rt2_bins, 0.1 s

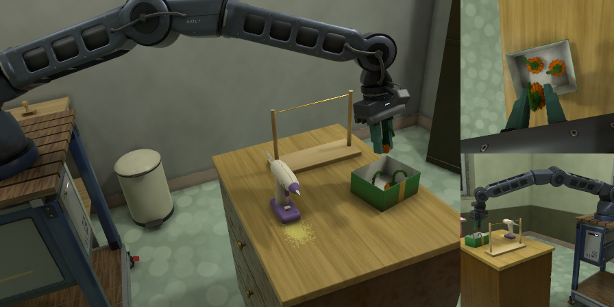R 1096 -489 839, 4 -22 -98, -98 -20 0, 21. Camera 598 -1128 1308, 17 85 -50, 95 -27 -13

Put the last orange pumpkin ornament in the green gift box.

0 128 128 128 128 128 128 212
